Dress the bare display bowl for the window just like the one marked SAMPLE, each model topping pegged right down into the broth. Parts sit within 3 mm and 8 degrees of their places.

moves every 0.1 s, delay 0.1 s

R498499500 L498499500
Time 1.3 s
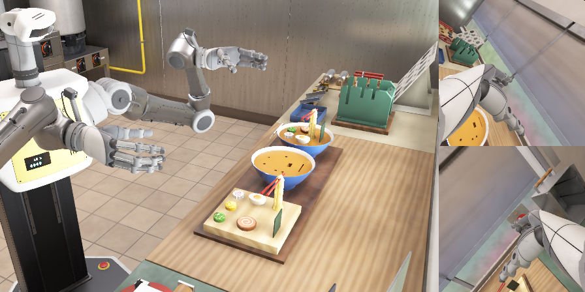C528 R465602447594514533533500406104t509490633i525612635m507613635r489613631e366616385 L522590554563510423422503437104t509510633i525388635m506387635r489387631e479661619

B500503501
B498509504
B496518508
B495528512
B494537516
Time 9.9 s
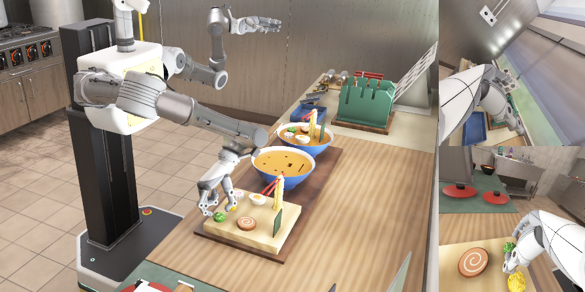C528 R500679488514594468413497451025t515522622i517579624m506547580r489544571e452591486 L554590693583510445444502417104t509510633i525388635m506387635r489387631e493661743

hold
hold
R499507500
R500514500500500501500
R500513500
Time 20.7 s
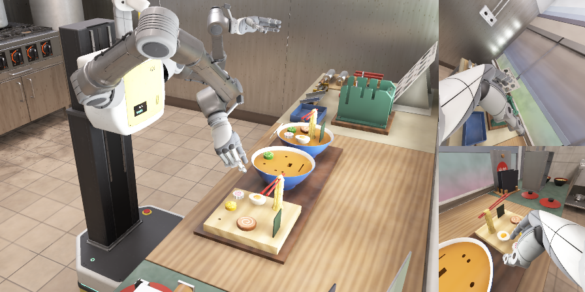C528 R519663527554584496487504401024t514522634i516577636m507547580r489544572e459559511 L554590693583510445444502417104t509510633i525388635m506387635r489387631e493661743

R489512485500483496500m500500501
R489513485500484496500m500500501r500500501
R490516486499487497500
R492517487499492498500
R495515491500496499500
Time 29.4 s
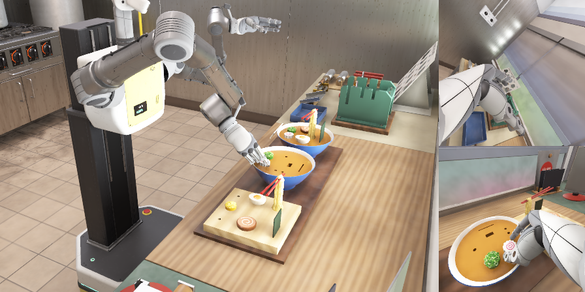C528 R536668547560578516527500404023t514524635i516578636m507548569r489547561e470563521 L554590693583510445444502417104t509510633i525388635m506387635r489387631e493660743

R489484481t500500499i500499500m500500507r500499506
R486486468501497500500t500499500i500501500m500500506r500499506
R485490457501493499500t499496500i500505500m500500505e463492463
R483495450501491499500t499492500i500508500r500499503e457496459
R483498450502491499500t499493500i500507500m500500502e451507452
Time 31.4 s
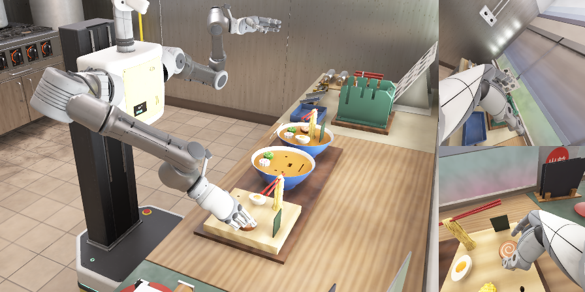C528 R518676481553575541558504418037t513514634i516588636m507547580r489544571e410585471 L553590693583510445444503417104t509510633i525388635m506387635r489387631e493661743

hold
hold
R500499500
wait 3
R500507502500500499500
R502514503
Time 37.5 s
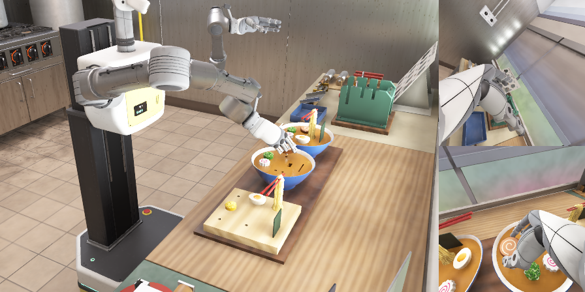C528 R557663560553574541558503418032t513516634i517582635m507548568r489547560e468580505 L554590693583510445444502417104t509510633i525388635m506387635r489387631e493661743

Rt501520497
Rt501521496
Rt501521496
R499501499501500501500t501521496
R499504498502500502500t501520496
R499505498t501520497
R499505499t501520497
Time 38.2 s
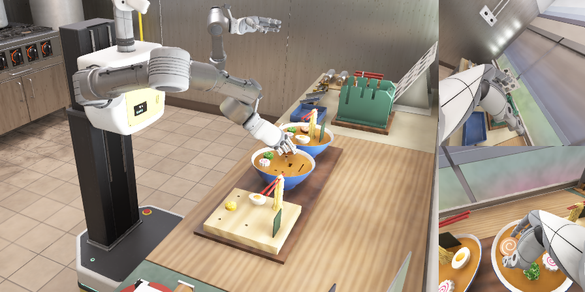C528 R557664559552574542557506418032t513516634i517582635m507548568r489547560e467580505 L554590693583510445444502417104t509510633i525388635m506387635r489387631e493661743

R499505500t501521497
R499504500t501521496
Rt501521496
Rt501521496
Rt501520497
Rt501520497
Rt501520496
R498501500t501521496
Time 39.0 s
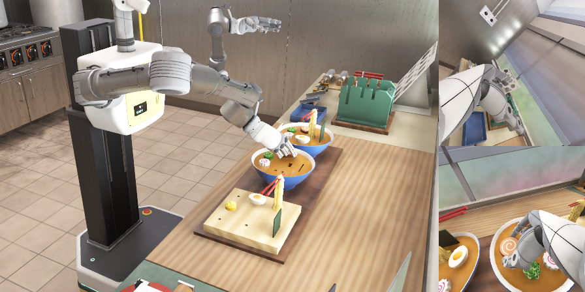C528 R557666559552574542557506418032t513516634i517582635m507548568r489547560e468582504 L554590693583510445444502417104t509510633i525388635m506387635r489387631e493661743

R498504500t501521496
R499505499t501521497
R499503499t501515498i501485498
R498502500t500505500i500495500
Rt500499500i500501500
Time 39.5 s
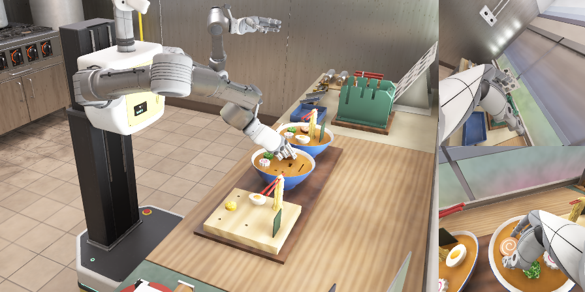C528 R557668559552574542557506418033t513516634i517582635m507548568r489547560e469584504 L554590693583510445444502417104t509510633i525388635m506387635r489387631e493661743

hold
hold
Rt500499500i500501500
R499498499t499497500i500503500
R498494497t499496500i500506500m500499503r500499503
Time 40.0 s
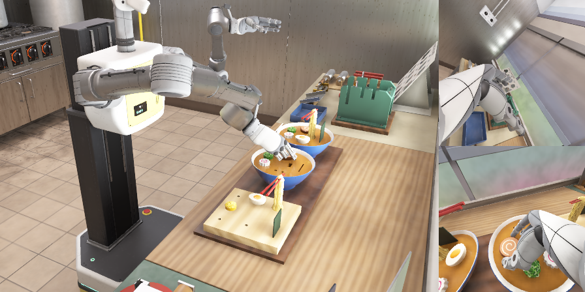C528 R557669559552574542557506418036t513514634i517584635m507548568r489547560e469584504 L554590693583510445444502417104t509510633i525388635m506387635r489387631e493661743

R495488493501500500500t500502500i499499500m499499512r500497511e493490497
R490484484t501507500i499493500
R485483473500499500500t502511500i500488500
R477488464501497499500t501510500i500488500m500500502
R471493459502496497500t501508500i500494500
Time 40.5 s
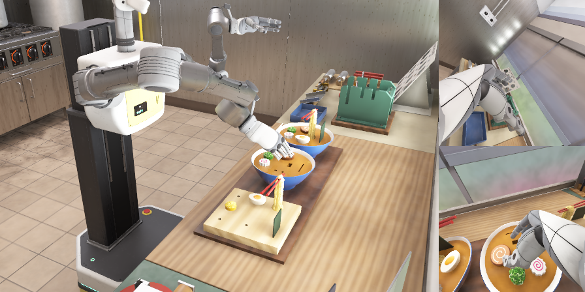C528 R552662551552574543558506419026t514520634i516579636m506547580r489544571e462579499 L554590694583510445444502417104t509510633i525388635m506387635r489387631e493661743

R467496457503494496500t501507500i500495500e452500464
R466498458503493497500t499499500i500496499e449501467
R465500459503493497500t500507498i501487497m500500498r500500498e447504470
R465501459503493496500t500501500i500498500m500500501r500499500e446506474
R465501459503493496500t500503501m500500501e446505479
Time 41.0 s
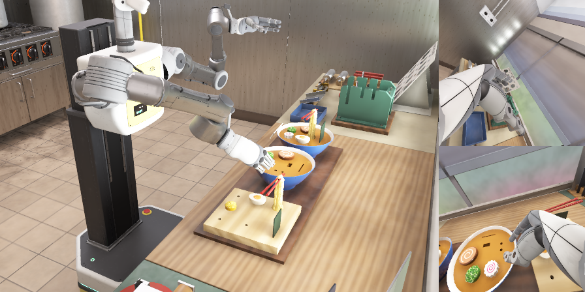C528 R535661528551568552568506427012t515528633i517566634m507547579r489544570e435579480 L553590693583510445444502417104t509510633i525388635m506387635r489387631e493661743

R466501458503493496500t500501501r500500501
R468502456503493496500t500504499i500496499m500500499e450507487
R470502454503493496500t500502500i499500500m500501500e457504492
R475501452503493496500
R482500450503493496500m500500501
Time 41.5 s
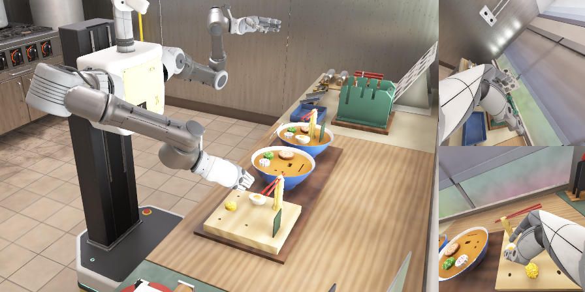C528 R519662507549562561576504435010t515531634i517568635m507547580r489543571e407582472 L553590693583510445444503417104t509510633i525388635m506387635r489387631e493661743

R491500449503494496500i500501500
R499501448503494497500
R510502450502493497500
R520503454502494496500
R529505461502496497500
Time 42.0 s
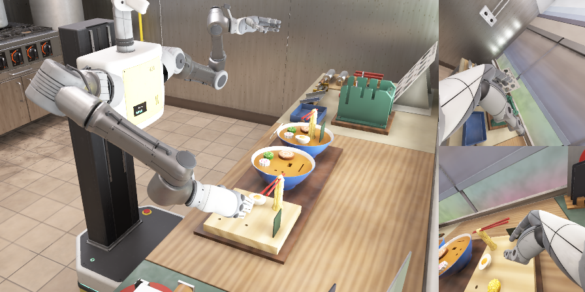C528 R517662477544555571585501447011t515531634i516570635m507547581r489544571e408581472 L553590693583510445444503417104t509510633i525388635m506387635r489387631e493661743

R534507470501497498500
R533508483
R526509494
R517507501
R511505504
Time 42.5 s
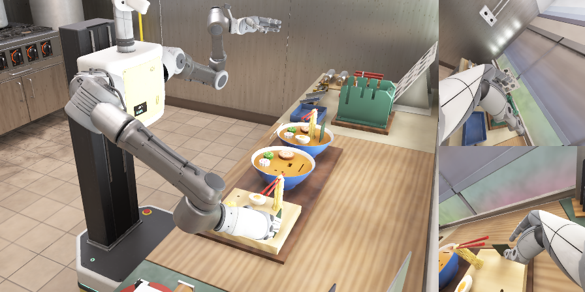C528 R533667466541553574587500451011t515531634i516570635m507547581r489544571e427592473 L554590693583510445444502417104t509510633i525388635m506387635r489387631e493661743

R506504505
R503503503
R501501502
hold
hold
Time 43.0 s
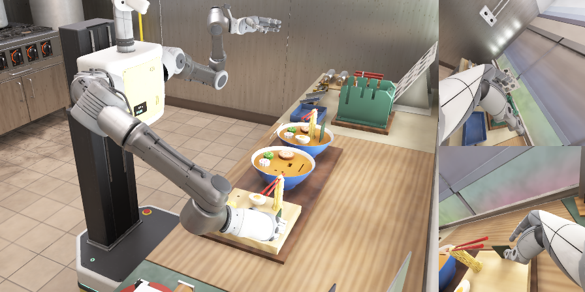C528 R536669467542553573587500450011t515531634i516570635m507547581r489544571e430594474 L553590693583510445444503417104t509510633i525388635m506387635r489387631e493661743

hold
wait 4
R501503504t501504500i500497500
R502506508t500503499i500498499
R503508510t501511497i501490497m500500498r500500498
R503507510t500501500i500498500m500501500r500500501
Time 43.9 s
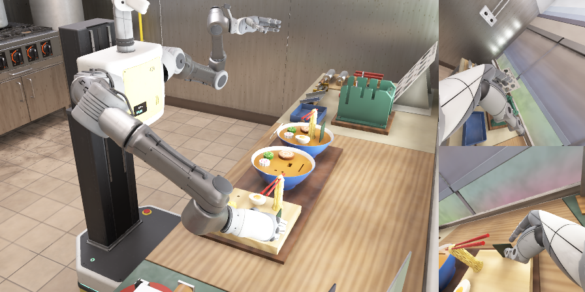C528 R537671469542553573587500450007t516534634i517568635m507547580r489544571e431595474 L553590693583510445444503417104t509510633i525388635m506387635r489387631e493661743

R502504507t500503500i500499500m500500499r501500500
R501502503500501500500t500509498i501493498m500500497r500500498
R500501501t500499501i500501501m500500501r500500501
R499500501t500499501i500501502r500500501
R499500501t500499502i500502502m500500502
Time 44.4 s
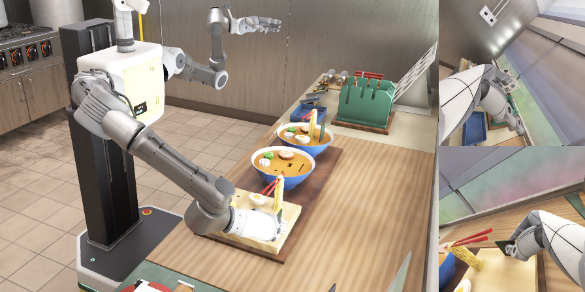C528 R538673472543553573586500449000t517540633i517563634m507547579r489543571e432596474 L553590693583510445444503417104t509510633i525388635m506387635r489387631e493661743

Rt500503501i500497501
Rt501504500i500495500
Rt501505500i500494500
Rt501505500i501493500
R499498500t501508497i502491497m500500499
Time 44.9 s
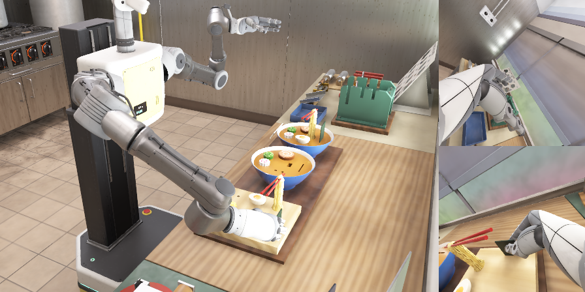C528 R538673472543553573586500449000t517543635i517560636m507547580r490544571e432596474 L553590693583510445444503417104t509510633i525388635m506387635r489387631e493661743

R499494500t502518492i504481491m500500497r500500497
R499488500t503529485i505473485m500500496
R499483500t504530486r500500497
R500480500t504529486i503472485m500500497r500500497
R499481495t504528487m500500497r500500497
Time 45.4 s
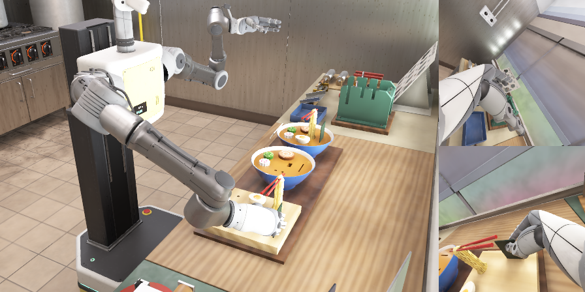C528 R538668472543553573586500449000t518545634i519558635m507547576r490544568e431593474 L553590693583510445444503417104t509510633i525388635m506387635r489387631e493661743

R500480489t503529487m500500497r500500497
R502475485t504529487m500500497r500501497
R505470487t504529487m500500497r500501497
R510467499t504528486m500500497r500501497
R514468515t504528486m500500497
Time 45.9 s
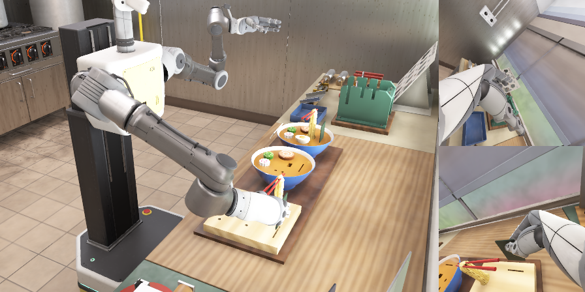C528 R540655466543553573586500449000t518545634i518558635m507547571r490545563e431587476 L553590693583510445444503417104t509510633i525388635m506387635r489387631e493661743

R516472530t504528486m500501497r499501498
R518476540t504528487
R517481545t504528487m500501499r500502499
R516486548t504528487
R516490549t504528486
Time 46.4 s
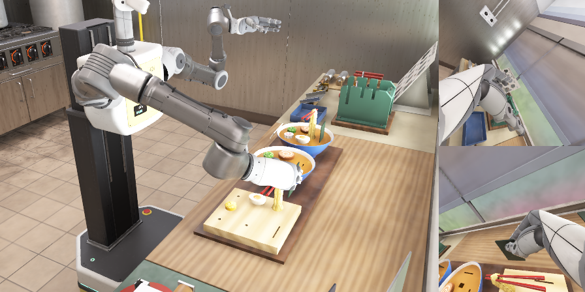C528 R549642485543553573586500449000t518545634i518558635m507549568r489547560e434575482 L553590693583510445445502417104t509510633i525388635m506387635r489387631e493661743

R515493550t504528486
R514496550t504528487
R514498550t504528487
R514502550t504528487
R513506549t504528487
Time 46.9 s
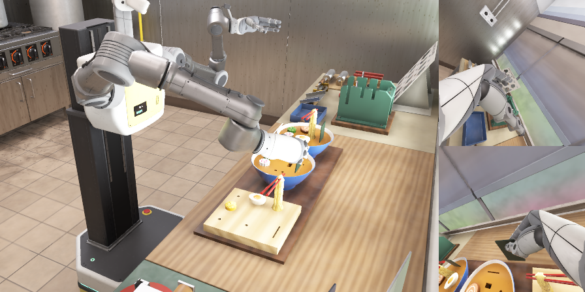C528 R558640513543553573586500449000t518545634i518558635m507549568r489547560e441569488 L554590693583510445445502417104t509510633i525388635m506387635r489387631e493661743

R512510547t504528486
R510513543t504528486
R508515533t504528486
R505515523t504528487
R502512513t504528487
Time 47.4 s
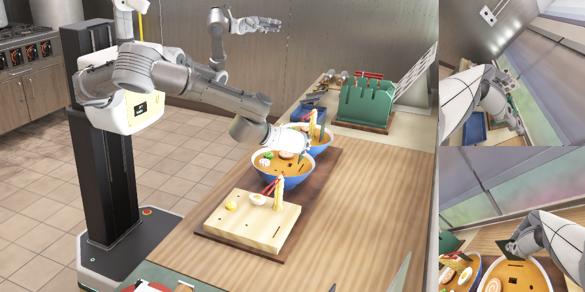C528 R565647535543554573586500449000t518545634i518558635m507549568r489547560e450576491 L554590693583510445444502417104t509510633i525388635m506387635r489387631e493661743

R500509507t504528487
R499507503t504528487
R499505501t504528486
Rt504528486
Rt504528487
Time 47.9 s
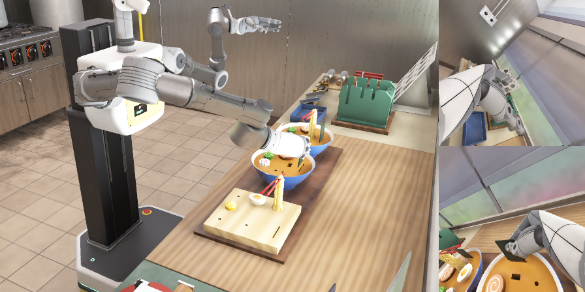C528 R565652538543553573586500449000t518545634i518558635m507549568r489547560e452582489 L554590693583510445444502417104t509510633i525388635m506387635r489387631e493661743

Rt504528487
Rt503528487
Rt504528487
Rt504528486
R498499499t504528486
Rt504528487
Rt503528487
Rt503528487i506471485
Rt503528487
Rt503528486
R498501500500499499500t504528486
